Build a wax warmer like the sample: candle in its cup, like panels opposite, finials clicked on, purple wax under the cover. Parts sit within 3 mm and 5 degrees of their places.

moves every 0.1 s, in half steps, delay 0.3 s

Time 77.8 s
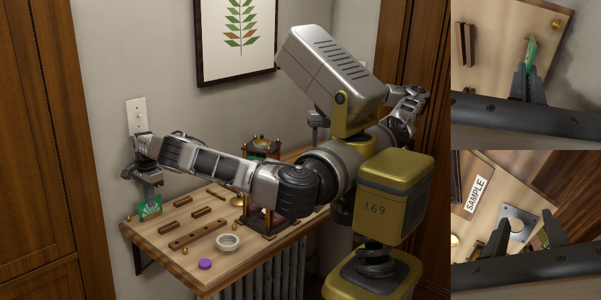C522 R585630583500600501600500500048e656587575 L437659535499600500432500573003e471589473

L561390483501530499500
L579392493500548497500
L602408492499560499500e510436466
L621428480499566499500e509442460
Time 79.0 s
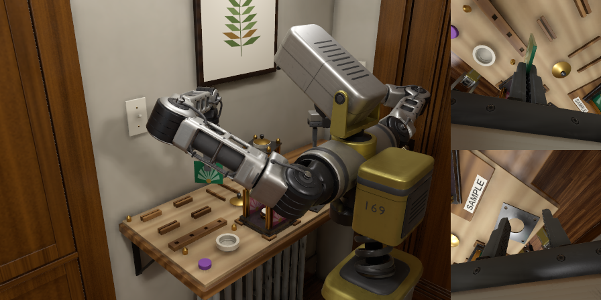C522 R585630583500600501600500500048e656587575 L489623523499600500522500597003e471561454

L580504483500544497500e517490526
L546504491499526499500
L522502496499512499500
L510502498
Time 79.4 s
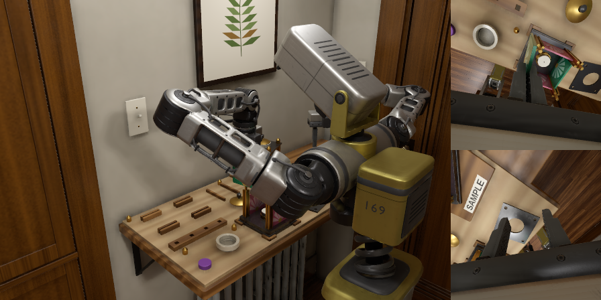C522 R585630583500600501600500500048e656587575 L515623518500600500565500576003e475558459

hold
hold
hold
L500504503501498501500
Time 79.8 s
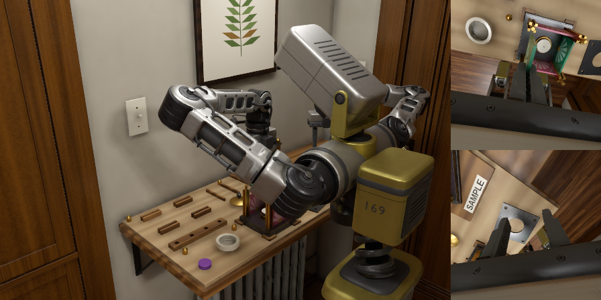C522 R585630583500600501600500500048e656587575 L522623516500600500574500568003e476557462

L500510503
L501518501
L501526501
L500528500
L500526500
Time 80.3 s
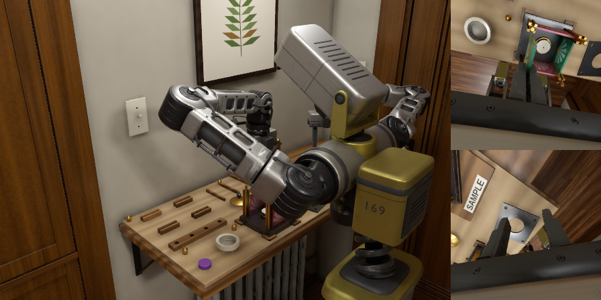C522 R585630583500600501600500500048e656587575 L522625517500600500573500568003e476557462

L500516500
L500506500
hold
hold
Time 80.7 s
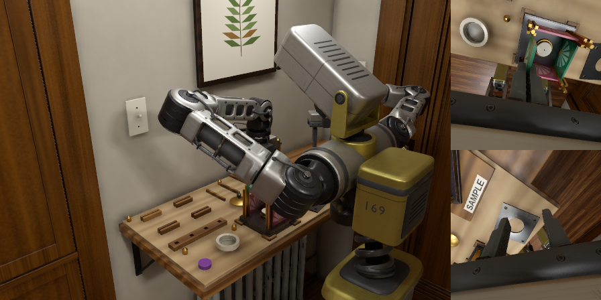C522 R585630583500600501600500500048e656587575 L522630517500600500573500568003e475560464

L500516500
L500536500
L500556500
L500566500e495524517
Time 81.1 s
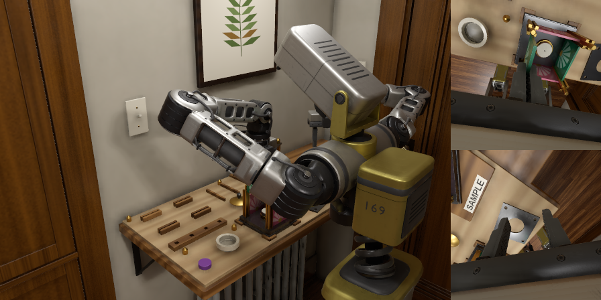C522 R585630583500600501600500500048e656587575 L522631517500600501573500568003e475560464

L500568500e497524519
L500560500e497526519
L500546500e496522513
L500528500e499512507
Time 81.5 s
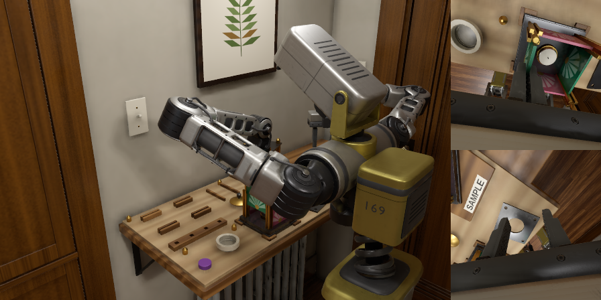C522 R585630583500600501600500500048e656587575 L522644517500600500573500568003e475565467

L500516500
L500508500
hold
hold
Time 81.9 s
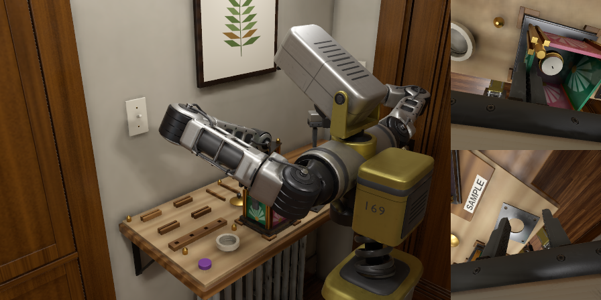C522 R585630583500600501600500500048e656587575 L522653517500600500573500568003e474569470

L500500500500500500514
hold
hold
hold
R499502499500498500500 L500496500500500500515
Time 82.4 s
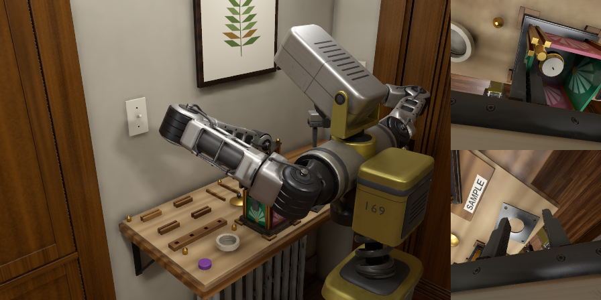C522 R585630583500600501600500500048e656587575 L522653517500600501573500568008e474570471

R497506492500488500500 L500480500
R493516483500472500500 L497460497
R484540470499448501500 L485428487
R478564456497428500500 L470408470
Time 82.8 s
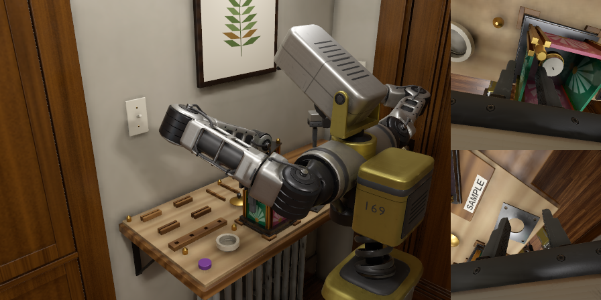C522 R585630583500600501600500501048e656587575 L522653517500600501573500568032e474570471

R476582449500418500500 L443412446e475468396
R475590447500416500500e471506520 L420434425e468488371
R479590457500430500500 L408464411e467514357
R484584470499450501500 L403490407e476536357
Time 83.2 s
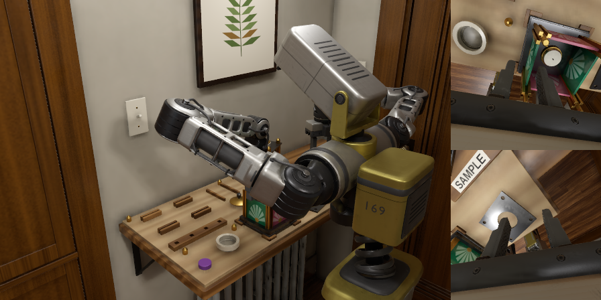C522 R583636578500600500596500529048e654587576 L520642515500600501573500568032e473564462

R492564485499474501500e481518512 L405502408e489546363
R498540493500490500500 L412502415e499550375
R500518500 L432502435e507540409
L455504457497500500500
